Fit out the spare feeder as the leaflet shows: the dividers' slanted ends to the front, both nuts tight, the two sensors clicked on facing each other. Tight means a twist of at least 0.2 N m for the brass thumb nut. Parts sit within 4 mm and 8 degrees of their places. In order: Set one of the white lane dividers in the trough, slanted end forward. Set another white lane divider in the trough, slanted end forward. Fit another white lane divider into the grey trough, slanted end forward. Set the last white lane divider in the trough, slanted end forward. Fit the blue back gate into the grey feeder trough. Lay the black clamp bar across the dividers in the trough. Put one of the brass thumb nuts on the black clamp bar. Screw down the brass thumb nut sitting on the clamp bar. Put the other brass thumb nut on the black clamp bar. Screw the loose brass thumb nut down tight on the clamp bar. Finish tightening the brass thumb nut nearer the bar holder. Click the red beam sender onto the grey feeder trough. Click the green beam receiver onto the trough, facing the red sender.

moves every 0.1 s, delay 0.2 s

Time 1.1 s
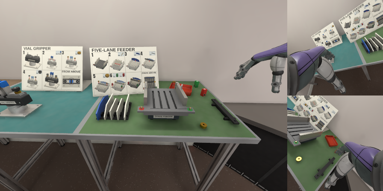C530 R599539340500600500470500595096t515488623i521606624m504606625r487607622e622538263 L406519299500600500530500405096t515512623i521394624m504394625r487393622e383515222 E482531

hold
E509510
E530533
E554559
E566573
E559565
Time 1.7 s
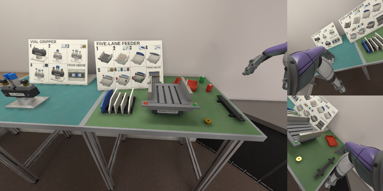C534 R606538334500600500476500597096t515488623i521606624m504606625r487607622e624537256 L411518306500600500524500403096t515512623i521394624m504394625r487393622e383513230 E486535

hold
hold
hold
hold
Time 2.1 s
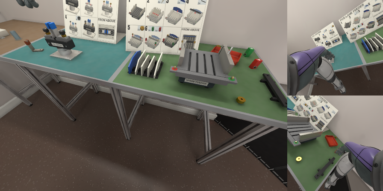C548 R628533310500600500499500600096t515488623i521606624m504606625r487607622e627532230 L430513326500600500502500400096t515512623i521394624m504394625r487393622e387508259 E499549

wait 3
R500499500 L500499500
R500495500e500496500 L500495500e501501504
R500489499e500490499 L500488499e503499507
R500483499e500483498 L500483499e504495508
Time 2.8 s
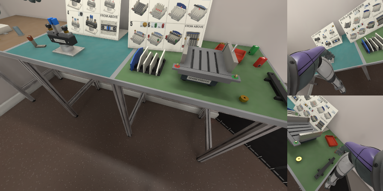C549 R628532309500600500500500600096t515488623i521606624m504606625r487607622e627531229 L431512327500600500501500400096t515512623i521394624m504394625r487393622e387508261 E500550

R500479500e500477498 L500479499e505490508
R500474500501500500500e500471497 L500474500e506485507
R500477500e500474496 L500477500e505485505
R500480500e500477497 L500480500501500500500e504486504
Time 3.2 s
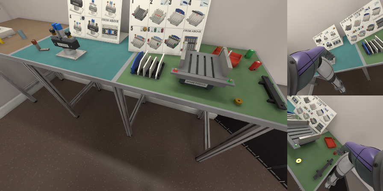C549 R628531310500600500500500600096t515488623i521606624m504606625r487607622e627531230 L432511329500600500500500400096t515512623i521394624m504394625r487393622e389512266 E500550

R500479500e500477498 L500480500e503485503
R500478500e500475497 L500479500e504483503
R500478500e500475497 L500478500e504483503
R500480500e500476497 L500480500e504483503
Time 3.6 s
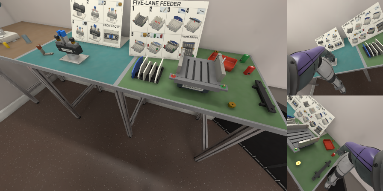C549 R628530312500600501500499600096t515488623i521606624m504606625r487607622e627529230 L431510330500600501501501400096t515512623i521394624m504394625r487393622e391514269 E500550

R500478500e500474496 L500478500e504482503
R500476500e500471496 L500476500e505480503
R500480500e500475496 L500479500e504483502
R500481500e500476496 L500481500e504483502
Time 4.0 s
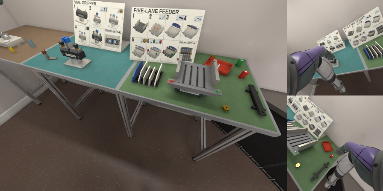C549 R628529314500600501500499600096t515488623i521606624m504606625r487607622e627525230 L431509332500600501500501400096t515512623i521394624m504394625r487393622e393515273 E500550

R500479500e500473495 L500479500e504481501
R500477500e500468494 L500478500e505480502
R500479500e500469493 L500480500e504482502
R500484501e500475495 L500485501e503485500
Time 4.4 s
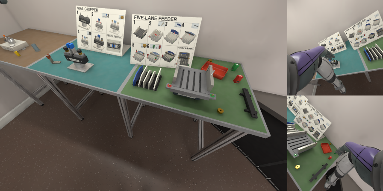C549 R628530317500600501500499600096t515488623i521606624m504606625r487607622e627524231 L431509335500600501500501400096t515512623i521394624m504394625r487393622e394518276 E500550

R500493501e500484497 L500493502499500500500e504493502
R500499501499500500500e500492498 L500499502e504500504
R500500501 Le502503502
hold
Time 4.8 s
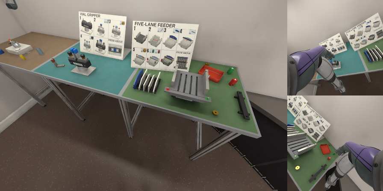C549 R628533320500600500500500600096t515488623i521606624m504606625r487607622e627521232 L431513338501600500500500400096t515512623i521394624m504394625r487393622e396520279 E500550

hold
hold
B503499496
B513495485
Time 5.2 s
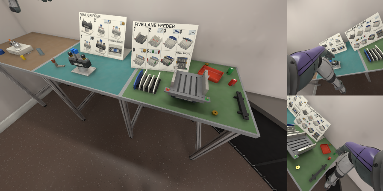C549 R628534320500600500500500600096t515488623i521606624m504606625r487607622e627521232 L431514339500600500501500400096t515512623i521394624m504394625r487393622e397522280 E500550

B527489469
B540483454
L504502506499500501500 B549480445
B553478440
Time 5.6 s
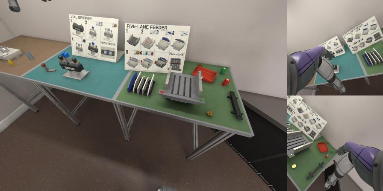C549 R628533320500600500500500600096t515488623i521606624m504606625r487607622e626521233 L431513339501600501500501400096t515512623i521394624m504394625r487393622e395522277 E500550

B552478440
B548479443
B539483454
B529488467
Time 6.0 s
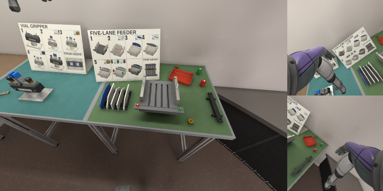C549 R628534320500600500500500600096t515488623i521606624m504606625r487607622e625521232 L431514338500600500501500400096t515512623i521394624m504394625r487393622e394522275 E500550

B515494482
hold
hold
hold
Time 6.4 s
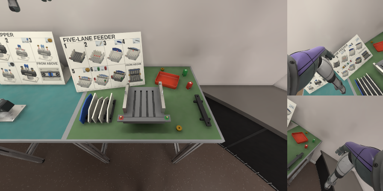C549 R628534320500600500499500600096t515488623i521606624m504606625r487607622e626521231 L431514338500600499501499400096t515512623i521394624m504394625r487393622e396521279 E500550

hold
hold
hold
hold
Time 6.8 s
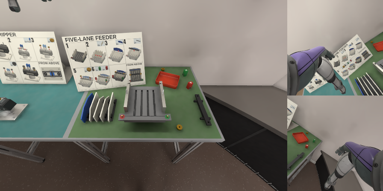C549 R628534320500600500500500600096t515488623i521606624m504606625r487607622e626521232 L431514338500600500501500400096t515512623i521394624m504394625r487393622e397522280 E500550

hold
hold
hold
R499502500500499500500
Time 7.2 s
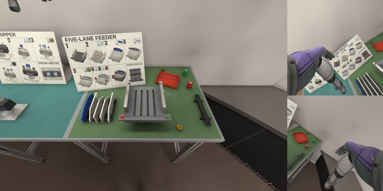C549 R628534320500600500500500600096t515488623i521606624m504606625r487607622e627521232 L431514338500600500501500400096t515512623i521394624m504394625r487393622e397522280 E500550

R494510500499496500500
R485523500497491501500
R474537501496485502500e500532509
R462544503497480502500e498542513
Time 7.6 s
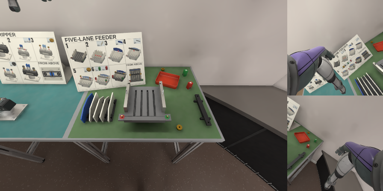C549 R626537320500600499495501600096t515488623i521606624m504606625r487607622e627523232 L431514338500600500501500400096t515512623i521394624m504394625r487393622e397522280 E500550

R448546505498474502500e494546518
R439542504499471502500e490545522
R433536504501469501500e485545527
R435527503503470501500e482540528
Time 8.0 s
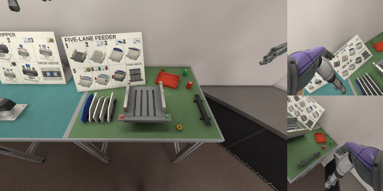C549 R607556321499600494462505592096t515488623i521606624m504606625r487607622e625540238 L431514338500600500501500400096t515512623i521394624m504394625r487393622e397522280 E500550

R442517502504475501500e482532525
R456510500504481500500e486521519
R473504499502488500500e491512512
R489501499501495501500
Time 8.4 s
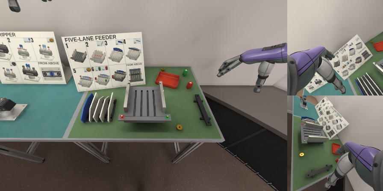C549 R581566323500600498428501570096t515488623i521606624m504606625r487607622e619557249 L431514338500600500501500400096t515512623i521394624m504394625r487393622e397522280 E500550

hold
hold
hold
hold
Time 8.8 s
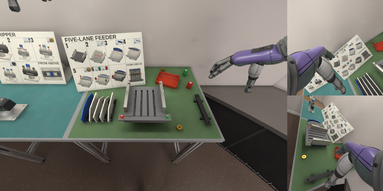C549 R576567322500600500423500564096t515488623i521606624m504606625r487607622e616560252 L431514338500600500501500400096t515512623i521394624m504394625r487393622e397522280 E500550

Lr500501500
Li501500500m501500500r500518501
Li502500500r500547490
Lm502500500r502563461
Li502500500r503546449
Lr502520456
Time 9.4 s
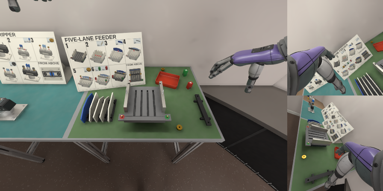C549 R576567322500600500423500564096t515488623i521606624m504606625r487607622e616560252 L431514338500600500501500400096t515512623i522395624m505394625r487414622e397522280 E500550

hold
Lr500500492
L500502500500501500500t500498501i500505501m500502500
L504513500500507500500t500493501i500511501m500508500e492505492
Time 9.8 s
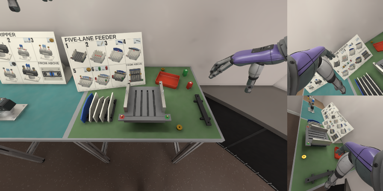C549 R576567322500600500424500564096t515488623i521606624m504606625r487607622e616560252 L431514338500600500501500400096t515512623i524395624m506394625r490460568e397522280 E500550

L508528501500514500500t500489501i500514501m500512500e485509485
L511543501500521500500t500488501i500512500m500512500e481516479
L515553501500526500500t500487500i500511500m500512500e484524481
L517557501500528499500t500488500i500511500m500512500e489530485
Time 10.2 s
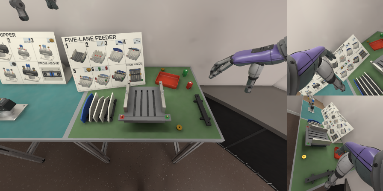C549 R576567322500600500424500564096t515488623i521606624m504606625r487607622e616560252 L433520339500600500490500401088t515506624i524405626m506401625r490460566e393524277 E500550

L517560501500529499500t500488500i500511500m500512500e495534491
L517559501500530499500t500488500i500511500m500512500e497532491
R500500500 L516558501500529499500t500489500i500512500m500512500
L516558501500528500500t500490500i500513500m500512500
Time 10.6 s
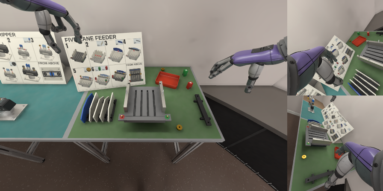C549 R576567322500600500424500564096t515488623i521606624m504606625r487607622e616560252 L440544339500600500451500413058t515491624i524419626m506416625r490460566e389536270 E500550

L517557501500528500500t500491500i500513500m500512500
L517557501500529500500t500490500i500506500m500512500
L517559501500529500500t500490500i500506500m500505500
L516557501500529500500t500491500m500505500
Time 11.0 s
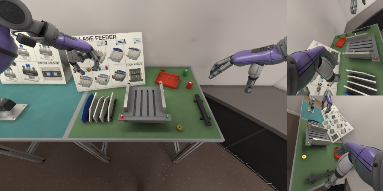C549 R576567322500600500424500564096t515488623i521606624m504606625r487607622e616560252 L448569340500600500419500442031t515478625i524434626m506431625r490460566e390548270 E500550

L516557501500528500500t500497499i499505499m500503499
L515549501501525500500t500499500i500501500m500502500
L511538501501519500500t500497499i500502499m500502499
L506522500500511500500t501489497i500504498m500504498r500500498e510504507
